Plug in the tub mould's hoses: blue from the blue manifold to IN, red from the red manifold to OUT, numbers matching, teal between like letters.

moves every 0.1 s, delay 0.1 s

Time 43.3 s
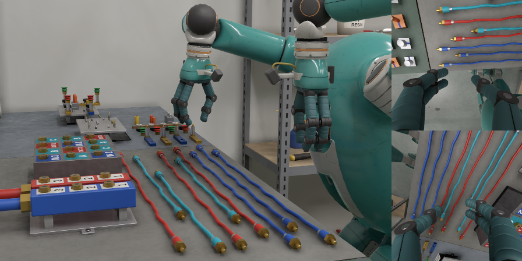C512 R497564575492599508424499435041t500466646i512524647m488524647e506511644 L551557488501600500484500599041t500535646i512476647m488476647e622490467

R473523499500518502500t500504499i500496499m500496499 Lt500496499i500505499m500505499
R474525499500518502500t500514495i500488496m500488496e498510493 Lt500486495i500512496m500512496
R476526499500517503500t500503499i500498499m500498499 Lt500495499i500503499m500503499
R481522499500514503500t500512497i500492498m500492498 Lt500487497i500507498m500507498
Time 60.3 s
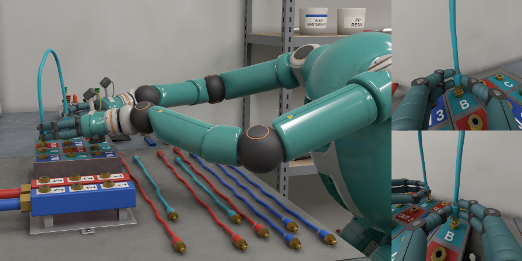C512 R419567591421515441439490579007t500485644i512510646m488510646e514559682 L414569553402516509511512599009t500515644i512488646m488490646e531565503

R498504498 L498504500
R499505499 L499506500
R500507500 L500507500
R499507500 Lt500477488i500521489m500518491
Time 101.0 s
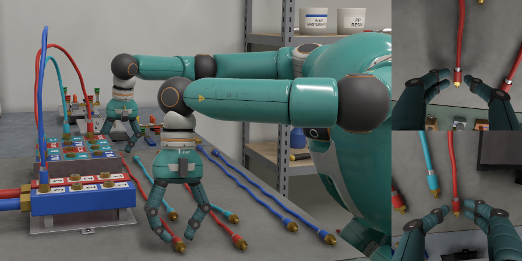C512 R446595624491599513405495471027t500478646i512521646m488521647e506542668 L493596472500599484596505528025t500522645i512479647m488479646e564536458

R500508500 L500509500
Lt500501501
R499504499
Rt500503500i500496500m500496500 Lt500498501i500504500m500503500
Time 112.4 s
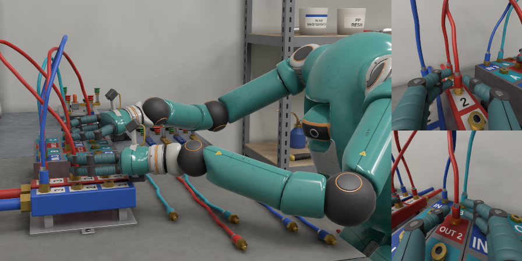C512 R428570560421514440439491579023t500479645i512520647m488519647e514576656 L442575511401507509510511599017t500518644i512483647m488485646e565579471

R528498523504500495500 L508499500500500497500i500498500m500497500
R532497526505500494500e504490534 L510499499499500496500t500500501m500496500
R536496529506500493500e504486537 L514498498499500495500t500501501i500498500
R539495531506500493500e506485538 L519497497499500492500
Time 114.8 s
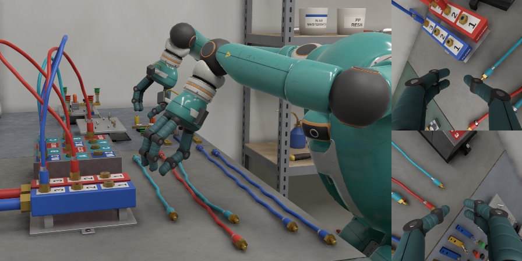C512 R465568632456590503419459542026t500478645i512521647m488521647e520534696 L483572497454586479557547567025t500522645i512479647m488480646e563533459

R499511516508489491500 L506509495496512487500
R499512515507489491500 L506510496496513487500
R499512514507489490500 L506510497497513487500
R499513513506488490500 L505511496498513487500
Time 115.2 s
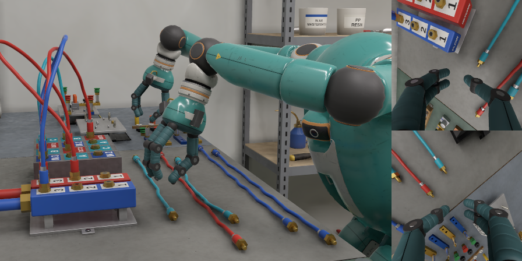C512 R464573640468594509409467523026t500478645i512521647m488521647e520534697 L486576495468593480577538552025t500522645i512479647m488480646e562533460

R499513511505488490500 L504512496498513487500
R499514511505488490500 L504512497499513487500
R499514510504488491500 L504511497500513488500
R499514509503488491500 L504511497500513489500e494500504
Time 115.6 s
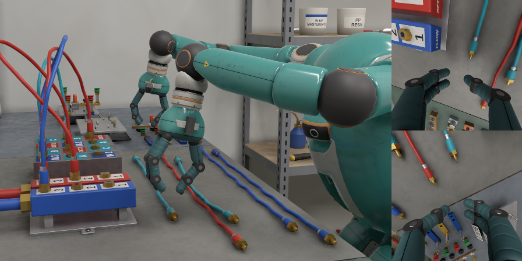C512 R464579645481597512402480503026t500478645i512521647m488521647e520535696 L489581494483597482591522534025t500522645i512479647m488480646e559534461

R499513508503489491500 L503511498500512489500
R499511507502490492500 L502509498500510491500
R499507504 L501506499500506495500
R500502501501499499500
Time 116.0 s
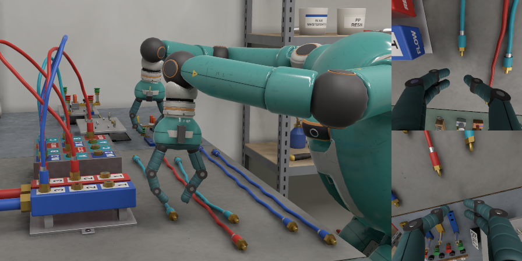C512 R464584649492599513401494486026t500478645i512521647m488521647e519537695 L490586493496599484598507517025t500522645i512479647m488480646e556535463

L501500500
R500499500500500500500 L500500500500500500500
R500500500
R500500500 B499500501
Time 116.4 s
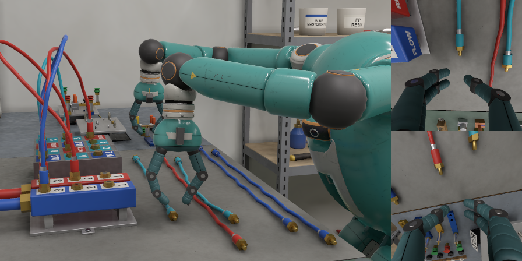C512 R464585649493599514401495485026t500478645i512521647m488521647e519537695 L491586493497599485599505515025t500522645i512479647m488480646e556535463

B491505509
B479512523
B468517534
B465519537
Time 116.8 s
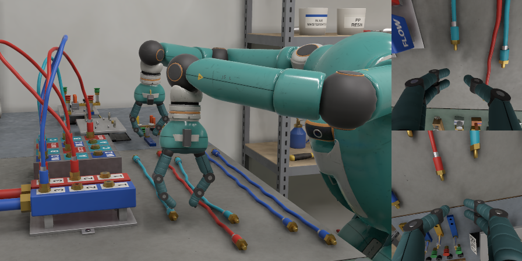C512 R467585641493599513402495480026t500478645i512521647m488521647e521537686 L501587486498599484598505520025t500522645i512479647m488480646e572535457

B471516530
B485508516
hold
hold
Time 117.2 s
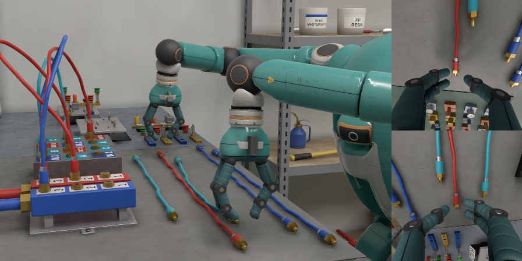C512 R477584625491599513404495473026t500478645i512521647m488521647e525537677 L522586473498599485596506527025t500522645i512479647m488480646e589535452

hold
hold
hold
hold
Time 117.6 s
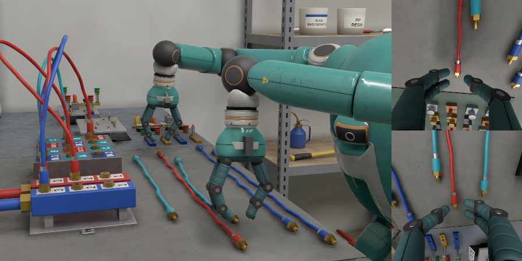C512 R475585626491599513404495473026t500478645i512521647m488521647e524537678 L520586474499599484596505527025t500522645i512479647m488480646e588535452

hold
hold
hold
hold
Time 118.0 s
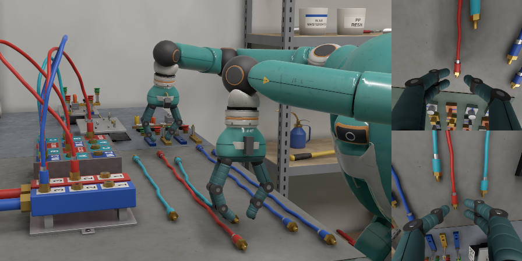C512 R475585626491599513404495473026t500478645i512521647m488521647e524537678 L520586474499599484596505527025t500522645i512479647m488480646e588535452

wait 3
R500499500 L500499500
R500498500
L500499500
hold
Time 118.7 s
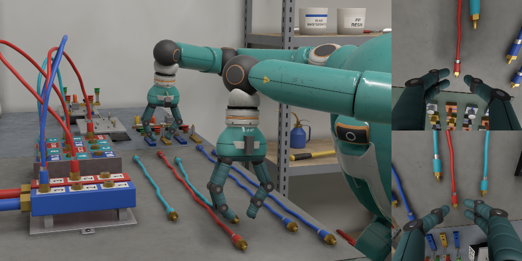C512 R475584626491599513404495473026t500478645i512521647m488521647e524537678 L520586474499599484596505527025t500522645i512479647m488480646e588535452

hold
R500512502 L499512500
R501523503 L498523500
R501526502 L498526500
R500522501 L499522500
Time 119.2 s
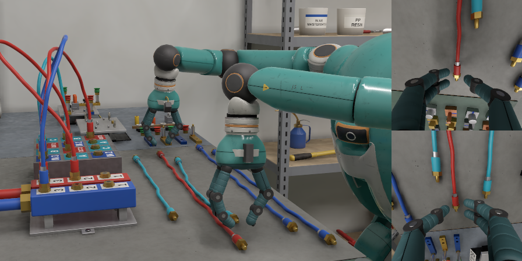C512 R476589627491599513404495473026t500478645i512521647m488521647e525539679 L520591474499599484596505527025t500522645i512479647m488480646e588537452

R500518500 L500519499
R500514500 L500515500
R500508500 L500508500
Lt500501501
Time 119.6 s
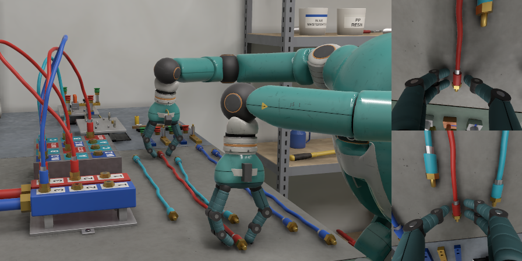C512 R476597627491599513404495473026t500478645i512521647m488521647e525543679 L519598474499599484596505527025t500521644i512479647m488480646e588540453

hold
Rt500504501i500494500m500495500 Lt500498501i500505500m500504500
hold
Rt500504500m500495500
Rt500506500i500494500m500495500 Lt500497501i500505500m500504500
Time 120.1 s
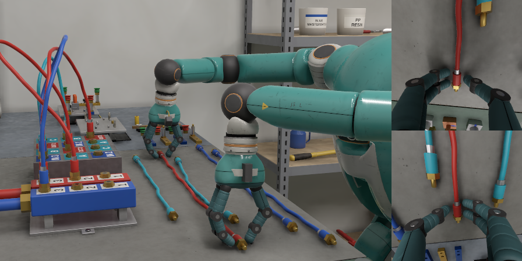C512 R476597627491599513404495473020t500480646i512517647m488518647e525543679 L520598474499599484596505527022t500520645i512481647m488482646e588541453

Rt500506500i500494500m500495500 Li500505500m500504500
Ri500494500m500495500 Li500505500m500504500
Rt500501499i500498499m500499499 Lt500496500i500505500m500504500
Rt500514494i500489495m500490496 Lt500496500i500505500m500504500
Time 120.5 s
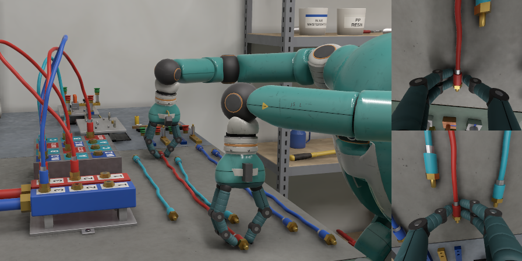C512 R476597627491599513404495473012t500484646i512513648m488514647e525543679 L520598474499599485596505527017t500520645i512486647m488486646e588540453

Rt500527485i500479489m500480490 Lt500496500i500505500m500504500
Rt500535478i500472485m500473486 L499508500t500501500i500499500m500502500
Lt500487495i500509496m500509496
Lt500474488i500519491m500518491
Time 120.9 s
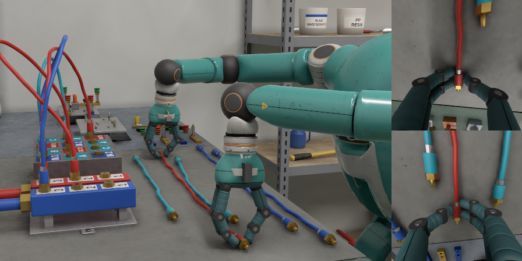C512 R476598627491599513404495473008t500487644i512512646m488513646e525543679 L519598474499599484596505527014t500519645i512488647m488489647e588541453

Rt500532480 Lt500466480i500527486m500525486
Lt500468481
R499499500 L500505500
R500495499 L500500501t500469482
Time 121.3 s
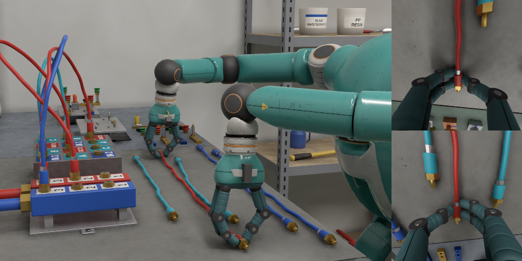C512 R476598627491599513404495473007t500488644i512512646m488513646e525543679 L519598474498599484596506527009t500516644i512489646m488490645e588541453

R500490498 L500495502
R500485497 L500488502
R500487498 L499487502t500474487i500523489m500520490
R501494499 L499493502t500479490i500520491m500517492
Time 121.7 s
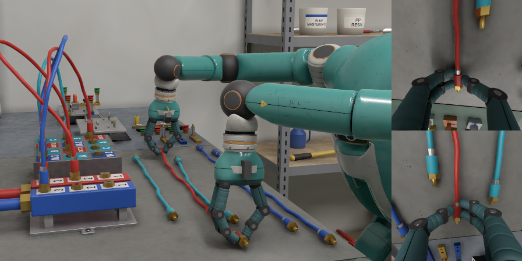C512 R476594627491599513404495473007t500488644i512512646m488513646e525541679 L519596474499599484596505527009t500515644i512489646m488490645e588540453

L500499501
hold
hold
R499492498498504503500 L499493502499496503500
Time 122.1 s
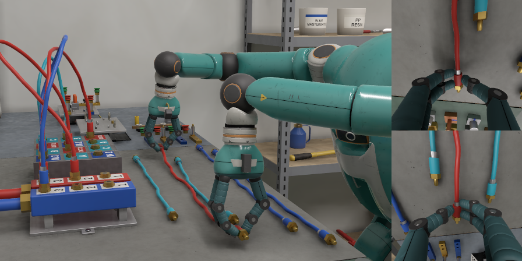C512 R476592626491599513404495473007t500488644i512512646m488513646e525541679 L519594475499599484596505527009t500516644i512489646m488490645e587539453

R499484496497509507500 L497486504499491507500
R499479495496513509500 L495481505499489509500
R499479494496514510500 L495480506499488509500
R498478494495514510500 L494479506499488510500
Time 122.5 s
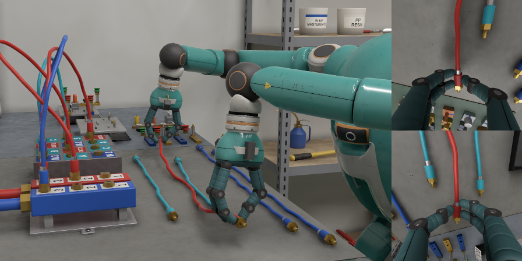C512 R475585625482598510402484488007t500488644i512512646m488513646e526539680 L517588476491598482591515539009t500516644i512489646m488490645e588537452

R498478494495515510500 L494480506500488511500e502490499
R498478493494515510500e501491502 L494480507500488511500
R498479492494515510500e500491500 L493480508500488511500
R497480492494515510500 L492481508501488511500
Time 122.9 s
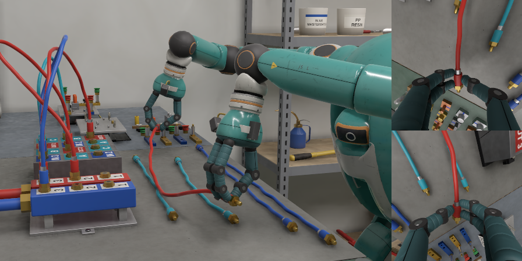C512 R474575622469595508406468512007t500488644i512512646m488513646e526536681 L514579479479595478579530554009t500516644i512489646m488490645e589534452

R497480491493514511500 L492482508502488511500
R497481490492514510500 L491483508503489511500
R497482490491514510500 L491484509503490511500
R497483489491513510500 L490485510503490511500
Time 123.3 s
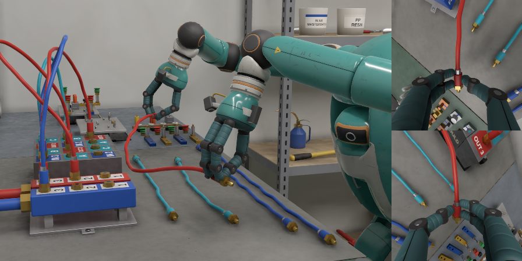C512 R472567617456590506417457536007t500488644i512512646m488513646e526533680 L510571483467592476562540568009t500516644i512489646m488490645e588532452

R496485488491513510500 L489485511504490512500
R496486487490512510500 L487486512506491513500
R495487487489512510500 L487488512506492513500i500521490m500516493
R495489486488511510500 L486490513507493513500
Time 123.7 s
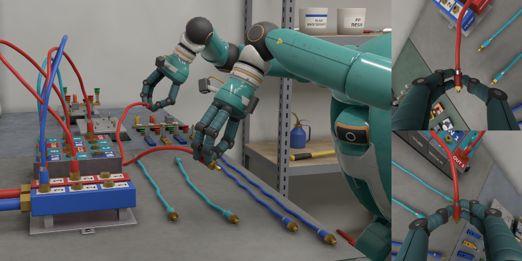C512 R470560612444583503433452557007t500488644i512512646m488513646e525533678 L505564488454586477543544579009t500516644i512489646m488490645e586532454

R494492484487510509500 L485492514508494513500
R494494484486509509500 L484495515510495514500
R493496483485508510500 L483497516511496515500
R493499482484506510500 L482500516511498515500
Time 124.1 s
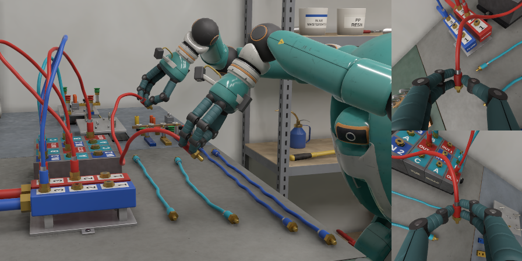C512 R467556605433574497450457575007t500488644i512512646m488513646e523536676 L497561494439578483527540588009t500516644i512489646m488490646e585535454

R493502481484504509500e500511499 L481502517512500514500e501513500
R492503481484504509500 L480503517512500514500
R491503481484504509500 L480503516512500515500
R489503481484503509500 L479504516512501516500
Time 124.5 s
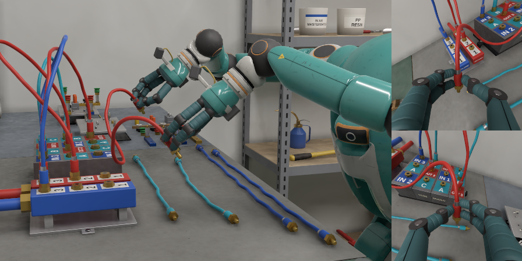C512 R463556596422561486461471587007t500488644i512512646m488513646e523541675 L489562502424565495518529594009t500516644i512489646m488490646e585541454

R488504480485503509500 L478504516512501516500
R485504480486504509500 L477505516511500515500
R481504480486503509500 L475505516511500516500
R475505480487503509500e498519485 L471506515510501517500
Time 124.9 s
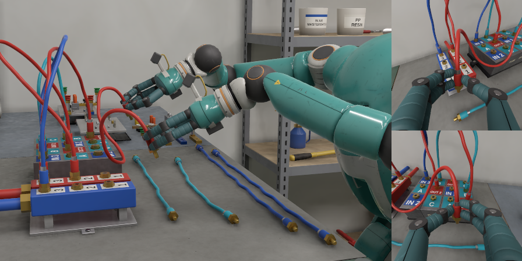C512 R457558587414546478468486594007t500488644i512512646m488513646e522550671 L478563509411546505513515598009t500516644i512489646m488490646e584552457

R468506480489502509500e497517482 L468507512508501517500t500477489i500523488m500518492
R459505481493501509500e496513478 L469507508505500515500
R452506484496500508500e495510476 L472508505502500513500t500474487i500525486m500520490
R450504485497500508500 L477505503501500510500t500475487
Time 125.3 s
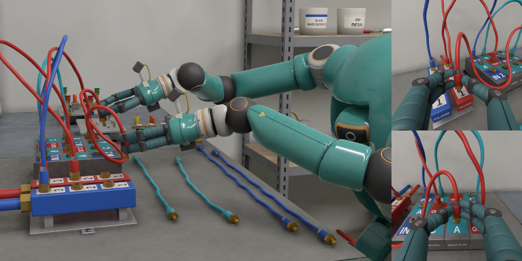C512 R438560578408530474472496596007t500488644i512512646m488513646e520558660 L463565514403521510511508599009t500516644i512489646m488491646e579569466

R450505486498500508500e496515467 L483506502501500507500t500477489i500522488m500517491
R453503487498500509500 L488502501500500505500t500479490i500521489m500516492
R457504488498500508500 L492502500500500503500
R465502490498500506500 L494500500500500502500
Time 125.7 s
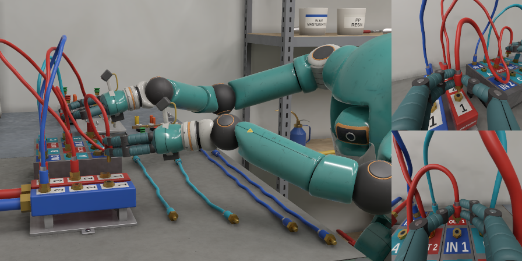C512 R420561573406520474472495596007t500488644i512512647m488513646e519562649 L458567515401514510511508599009t500516644i512489646m488491646e578574470

R475502493498500505500e501505473 L496500501
R485501496e502505481 L498500500500500501500
R493502498
R497500499
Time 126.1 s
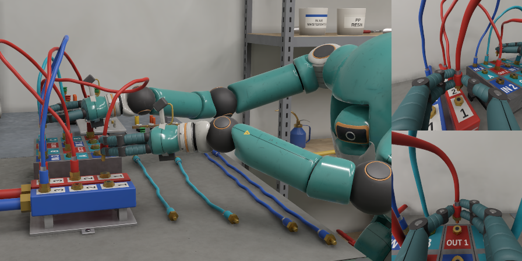C512 R410562570405514473472496596007t500488644i512512647m488513646e518564638 L456567515401512510511508599009t500516644i512489646m488491645e577574472

R499499500500501501500 L500499501
hold
R500500500500500500500
hold
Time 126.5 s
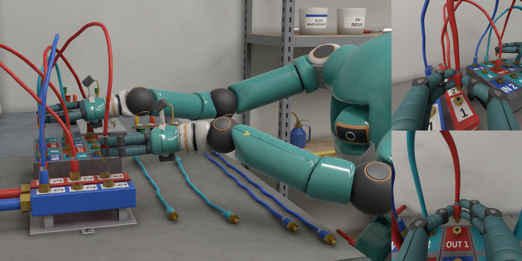C512 R409562570404513474473496596007t500488644i512512647m488513646e519564637 L456567515401512510511508599009t500516644i512489646m488491645e577575472

hold
hold
hold
hold
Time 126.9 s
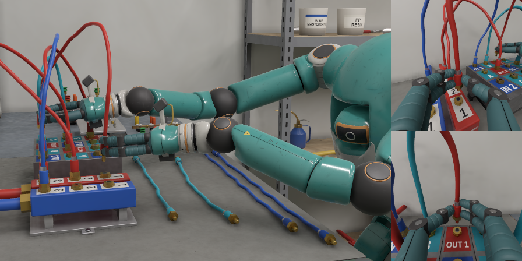C512 R409562570404513474473496596007t500488644i512512647m488513646e518564637 L456567515401512510511508599009t500516644i512489646m488491645e577575472

hold
R503506501502500498500 L502501499499500494500
R506512501504500497500 L504503499498500490500e495478489
R505509501 L503506499498500493500t500477489i500523488e498486493
R502504500501500499500 L501511500t500478490i500522488e501500499
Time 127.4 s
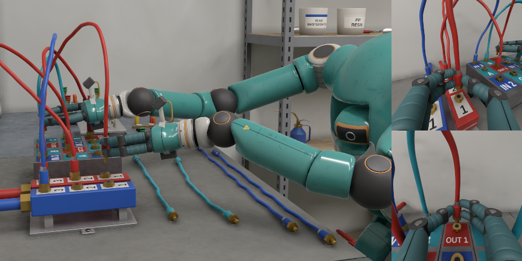C512 R411564570405516474473494596007t500488644i512512647m488513646e519564638 L457568515402519510511509599009t500516644i512489646m488491645e576570470

R499501499 L499510500t500479490m500515493e501504502
R497505498 L497509500e499504503
R497504498 L496505500
R497505499 L497504501
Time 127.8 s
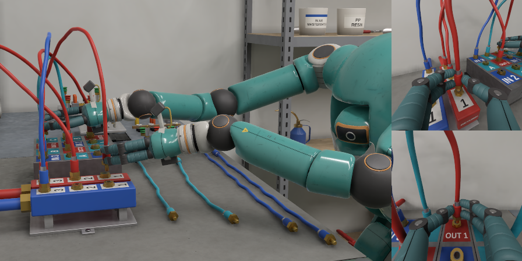C512 R410566570405517474473493596007t500488644i512512647m488513646e519565637 L457572515403521509512509599009t500516644i512489646m488491645e576571470

R497504500 L498503501
R498504500 L498504500
R499506500 L499506500
R499508500 L499508500
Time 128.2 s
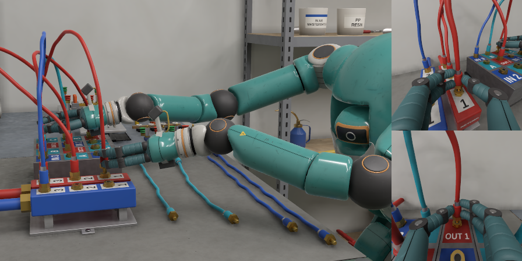C512 R409568570405517474472493596007t500488644i512512647m488513646e519565636 L456574515403521510512509599009t500516644i512489646m488491645e576572472

R499508500 Lt500475488i500524487m500517492
Lt500472485i500526485m500519490
Lt500469482i500529483m500522488
Lm500522489
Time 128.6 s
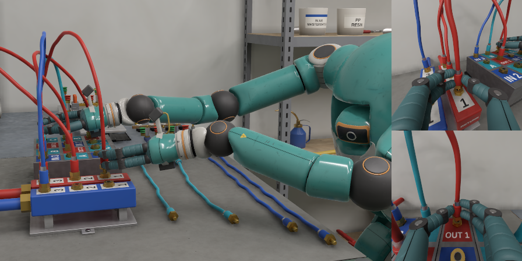C512 R410569570405516474472493596007t500488644i512512647m488513646e519566636 L456574515403520510512509599009t500516644i512489646m488491645e576573472

L499507500t500470483
R498510500 L499510499
R498513500501500498500 L499513499500500498500
R498514500 L498515499
R497517500 L498517499500499497500
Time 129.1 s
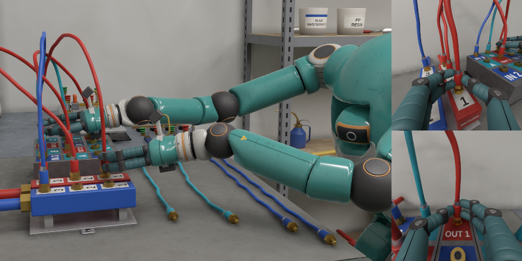C512 R410570570405516474472493596007t500488644i512512647m488513646e519566635 L456575515403520510512509599009t500516644i512489646m488492645e576573472

R497520500500501497500 L497520499
R497523500 L496523499499500496500
R496526500501501496500 L496526499t500469481i500526486m500523487
R496526500 L496525499500500496500
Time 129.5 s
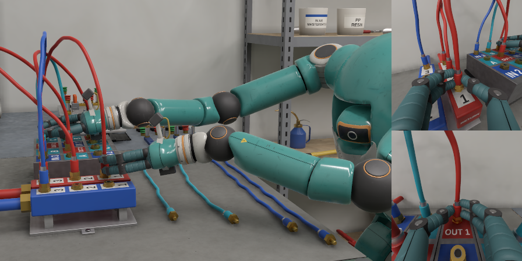C512 R410571570405516474473493596007t500489644i512513647m488513646e520567634 L456577515403521510512510599009t500516644i512489646m488491645e576574473

R496525500501500496500 L496526499
R496523500 L496523499e500502500
R497513500501501497500e499500504 L498513499500499497500e501499498
R499503500500501499500t500530481i500472485e499498506 L499499498500499499500t500477488i500521490m500518491e501497496
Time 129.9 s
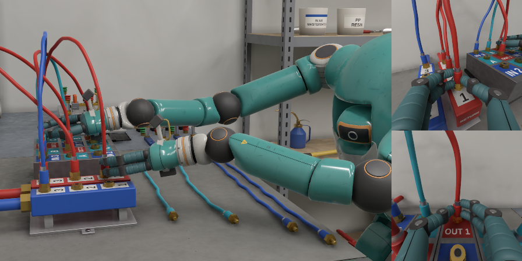C512 R410571570405516474472493596007t500489644i512513647m488513646e520567634 L457578515403521510512509599007t500513642i512488646m488491645e576574473

R499499501t500522488i500480490m500481491 L498493499t500493498i500508497m500506498e500495497
R500497501t500505497i500495497m500495497 L498491499t500502501i500499500m500499500e499494498
Rt500493501i500505500m500505500 Lt500503501i500498500m500497500e499495499
R500497500t500491501i500507500m500506500 Lt500503500i500498499m500497500
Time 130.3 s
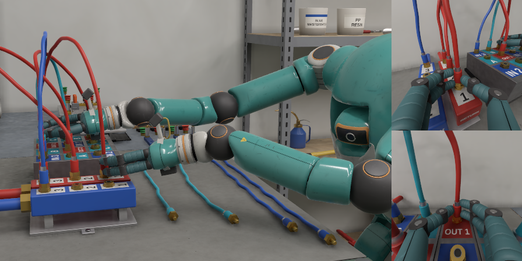C512 R410571570405517474473493596010t500486644i512514646m488514646e519566636 L456576515403522509512509599012t500517644i512486647m488490645e576573471

Rt500491502i500507501m500507501
Ri500504500m500504500 L500501499
Rt500495501m500502500 Li500499500
hold
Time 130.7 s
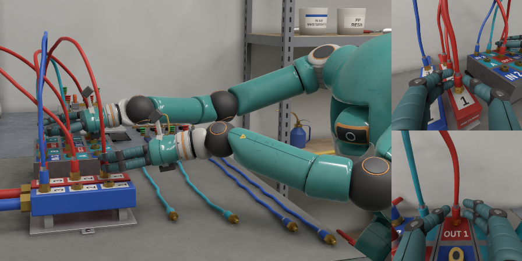C512 R409570570405517474473493596023t500479646i512519647m488519646e519566636 L456575515403522509511509599015t500518643i512485646m488488645e576573471

Rm500501501
Rt500498500 L501502499
hold
Rt500499500
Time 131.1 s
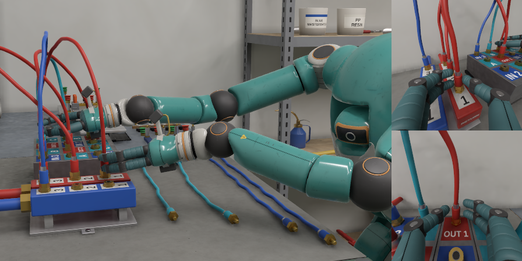C512 R409570570405517474473494596024t500478646i512520646m488520647e519566636 L456575515403522509511509599015t500519643i512485646m488488645e576573471

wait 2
R513501502501500498500t500499500 L501501499
R526499506502500496500t500500499 L503501499
R538499509502500494500t500499500m500502500 L506500499500500498500
R545499512502500493500e506505534 L509499499500500497500
